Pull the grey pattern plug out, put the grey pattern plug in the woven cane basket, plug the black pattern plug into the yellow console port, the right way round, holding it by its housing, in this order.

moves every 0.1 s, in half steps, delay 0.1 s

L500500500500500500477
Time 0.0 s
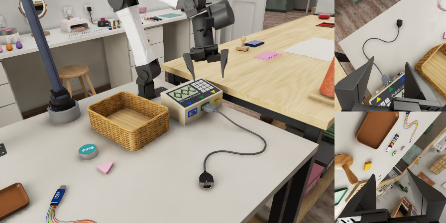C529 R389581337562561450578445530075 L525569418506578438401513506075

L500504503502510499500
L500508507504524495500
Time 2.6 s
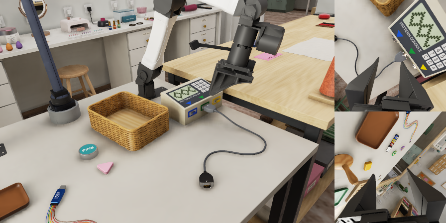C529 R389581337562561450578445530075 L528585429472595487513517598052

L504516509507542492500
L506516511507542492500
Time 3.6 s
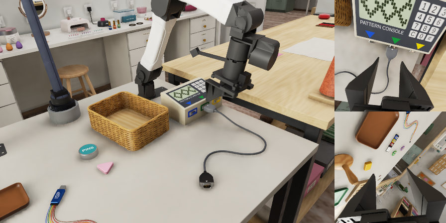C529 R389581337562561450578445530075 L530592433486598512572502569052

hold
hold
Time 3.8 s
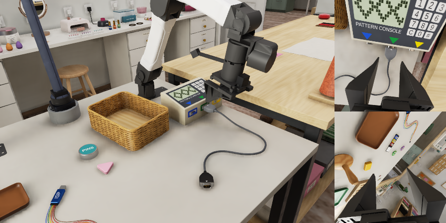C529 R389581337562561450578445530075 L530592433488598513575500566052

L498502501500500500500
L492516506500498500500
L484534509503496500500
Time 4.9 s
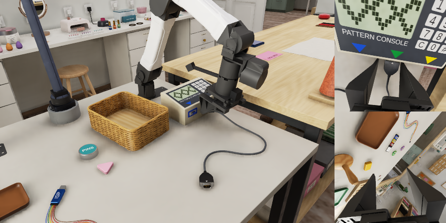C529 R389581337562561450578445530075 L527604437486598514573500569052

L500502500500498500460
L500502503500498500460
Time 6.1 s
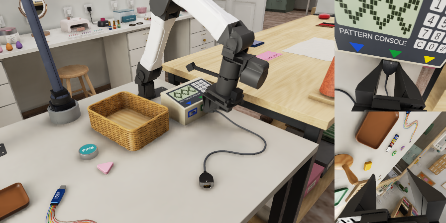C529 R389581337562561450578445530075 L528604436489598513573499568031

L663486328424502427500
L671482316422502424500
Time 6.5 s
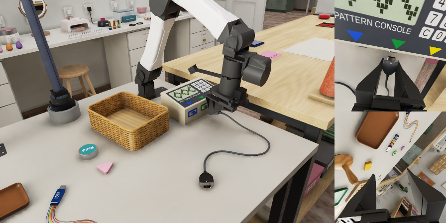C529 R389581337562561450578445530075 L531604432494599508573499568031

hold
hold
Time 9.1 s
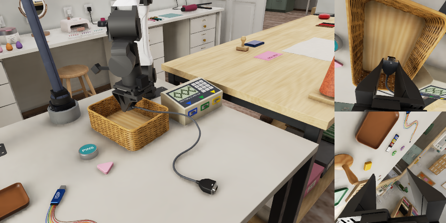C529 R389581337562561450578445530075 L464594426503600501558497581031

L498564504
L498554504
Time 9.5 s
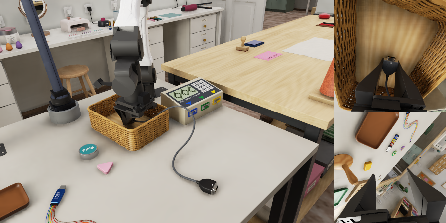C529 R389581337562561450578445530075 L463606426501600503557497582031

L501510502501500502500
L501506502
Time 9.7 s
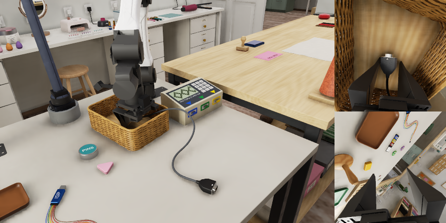C529 R389581337562561450578445530075 L463609426501600503557497582046

hold
hold
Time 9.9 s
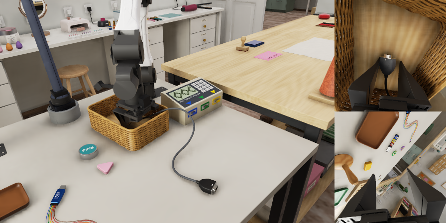C529 R389581337562561450578445530075 L463609426500600503557497582046

L501484502498500497500
L504458499495500494500
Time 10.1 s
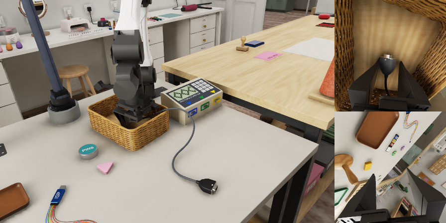C529 R389581337562561450578445530075 L463608427500600504557497582046

L510422490490500490500
L516402478487502487500
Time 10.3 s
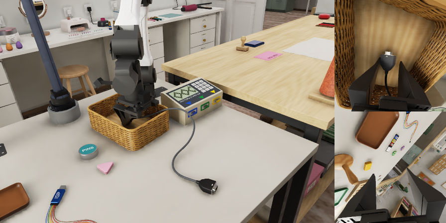C529 R389581337562561450578445530075 L464604427503600503557496582046

L533408454485502484500
L552430433487500483506
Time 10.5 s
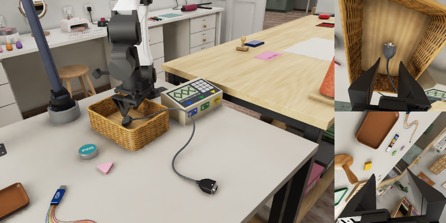C529 R389581337562561450578445530075 L465595424507600498558497582046

L565462417487500483500
L576488412487500483500
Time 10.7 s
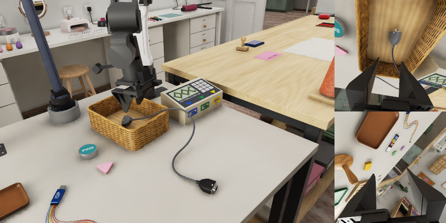C529 R389581337562561450578445530075 L470589417513599493558498582052

L581504408487502483500
L583510404487502483500
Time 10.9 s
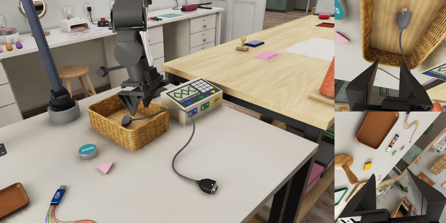C529 R389581337562561450578445530075 L477589409518598489557499582052

L579510402487502483500
L577512400487500483500
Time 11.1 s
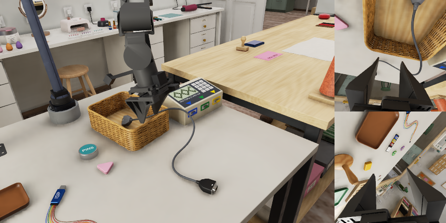C529 R389581337562561450578445530075 L483589402522596485558499581052

L578514398487500483500
L581516398487502483500
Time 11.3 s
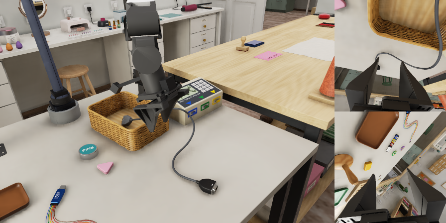C529 R389581337562561450578445530075 L491591390528594480558500581052

L582516400487502483500
L579514402487502483500
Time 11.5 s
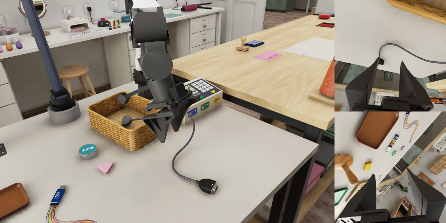C529 R389581337562561450578445530075 L499592381533591475559500581052

L573514408488500484500
L570514416489500486500
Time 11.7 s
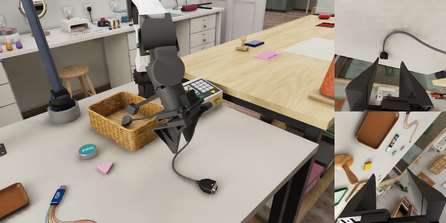C529 R389581337562561450578445530075 L505593372538588471559501581052

L559512435491500489500
L542510453494500489500
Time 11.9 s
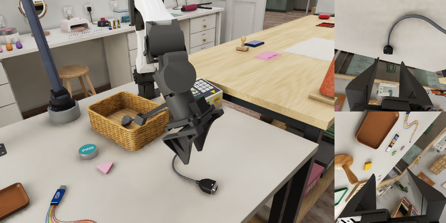C529 R389581337562561450578445530075 L511594364541585468559502581052

L525506473
hold
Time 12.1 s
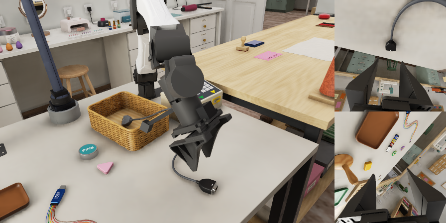C529 R389581337562561450578445530075 L515595360544583467559501581052

hold
hold
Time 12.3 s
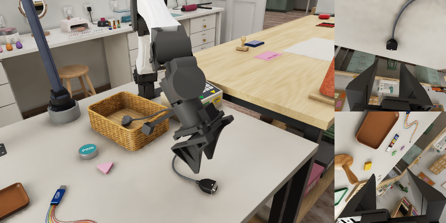C529 R389581337562561450578445530075 L515595360544583466559501581052

L509526496502488499500
L514548492502476499500
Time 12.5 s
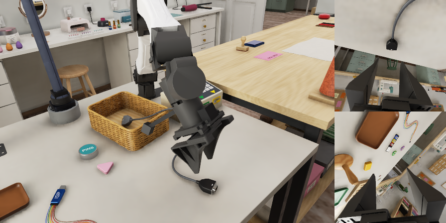C529 R389581337562561450578445530075 L515595359544583466559501581052

L520562493502474499500
L518558494502482499500
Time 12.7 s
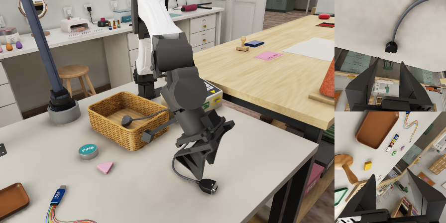C529 R389581337562561450578445530075 L516600359547583471552501586052

L511550491
L511546494500496500500
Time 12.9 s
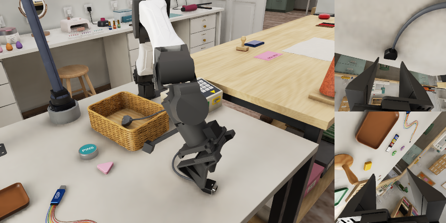C529 R389581337562561450578445530075 L518605358549583474548500588052

L509534498
hold
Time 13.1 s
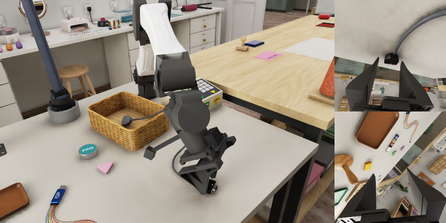C529 R389581337562561450578445530075 L518609357549583473547501588052

L504512502
L502510503503498500460
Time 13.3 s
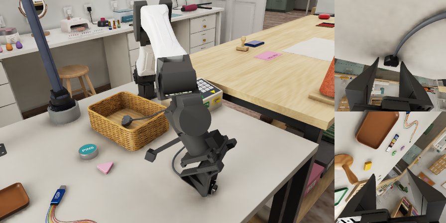C529 R389581337562561450578445530075 L518609357549583473547501588052

L502510503503498500460
L505510504503498500460
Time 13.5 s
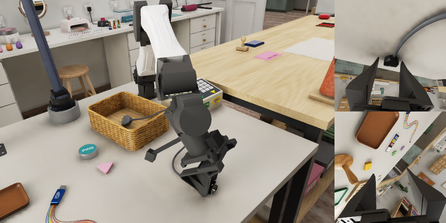C529 R389581337562561450578445530075 L518609357549583473547501588041

L502508503501500502468
L502508503
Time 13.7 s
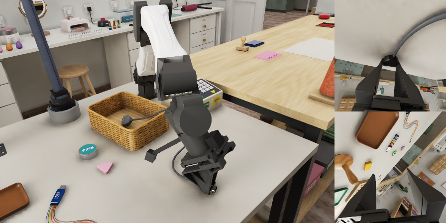C529 R389581337562561450578445530075 L519609357549583473547501588031

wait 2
L503494513503486500500
L505480524503472500500
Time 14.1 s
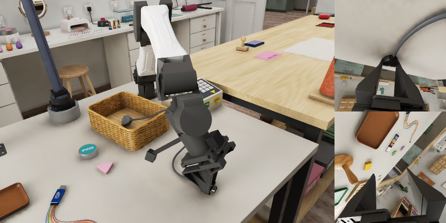C529 R389581337562561450578445530075 L519609357549583473547501588031

L514474537502460499500
L516476543502458499500
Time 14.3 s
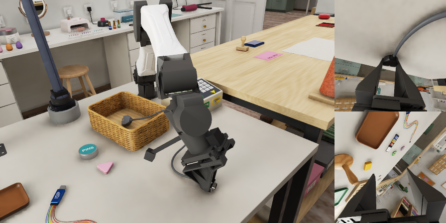C529 R389581337562561450578445530075 L518608358550583476543500590031

L516476548499460498500
L518474549498460497500
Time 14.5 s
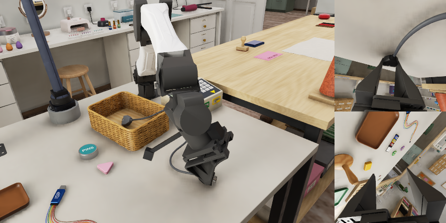C529 R389581337562561450578445530075 L520607363553584487527498596031

L516476551498458497500
L516482553499458498500
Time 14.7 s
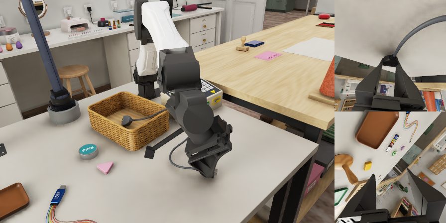C529 R389581337562561450578445530075 L521606367554584492518498598031

L515490556499458498500
L515494556500458497500
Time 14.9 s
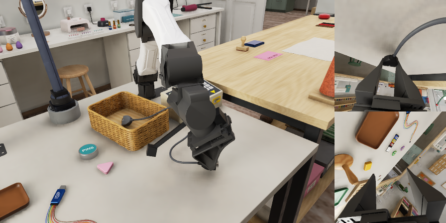C529 R389581337562561451578445530075 L522604373555584501501498600031

L515494556502458499500
L515492556502460499500
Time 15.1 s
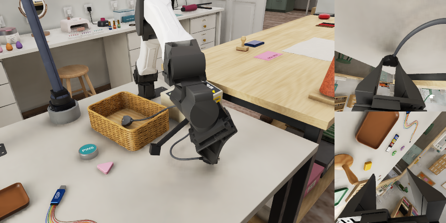C529 R389581337562561450578445530075 L523604377555583506491498600031

L517492558500458497500
L515496556500458497500
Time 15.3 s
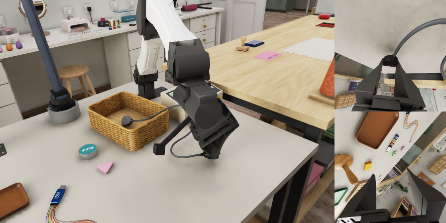C529 R389581337562561450578445530075 L525604382553583514478497598031

L515498556500458497500
L514500557502460499500
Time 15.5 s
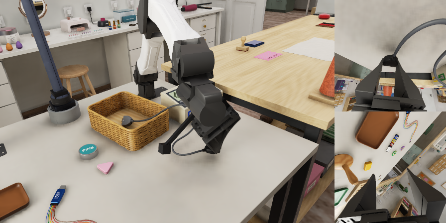C529 R389581337562561450578445530075 L526604388551583523462497592031

L510504556500460500500
L506510548500460500500
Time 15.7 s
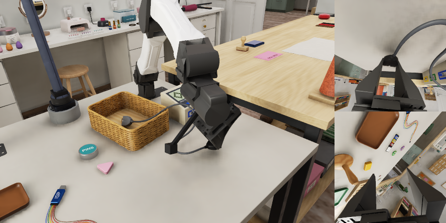C529 R389581337562561450578445530075 L528605393548583530450497587031

L502522532500468500500
L499528516500480500521
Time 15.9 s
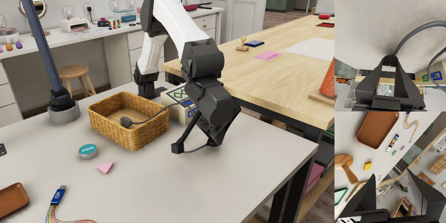C529 R389581337562561450578445530075 L528606398543583536439497579031

L499526508
L498518507
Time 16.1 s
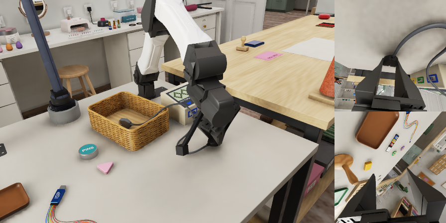C529 R389581337562561450578445530075 L528608399541583539434498575040

L498510504
hold
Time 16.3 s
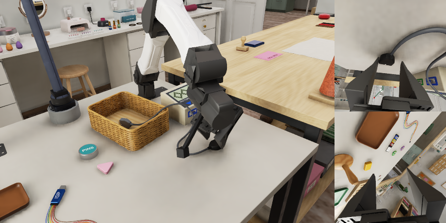C529 R389581337562561450578445530075 L528609399540583539433498574052

hold
hold
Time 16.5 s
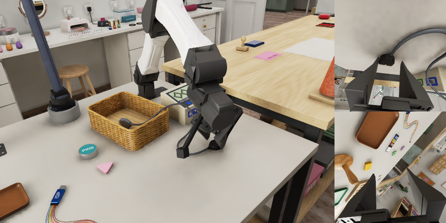C529 R389581337562561450578445530075 L528609400540583539433497574052

L498500501493504513500
L497494500485510524500
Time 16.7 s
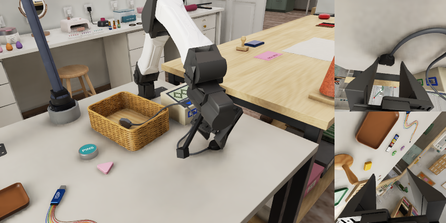C529 R389581337562561450578445530075 L528609400540583539433497574052

L494490499479514531500
L495484496476516534500
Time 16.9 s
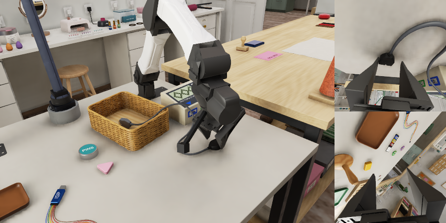C529 R389581337562561450578445530075 L528609400536587535435496576052

L496482495474518532500
L496480495474518532500
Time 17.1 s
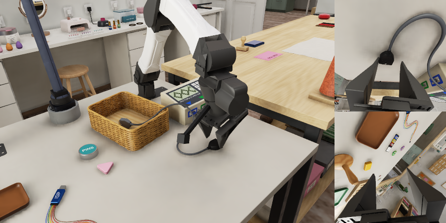C529 R389581337562561451578445530075 L528608399525594525441494580052

L498480497476516531500
L502480499477516533500
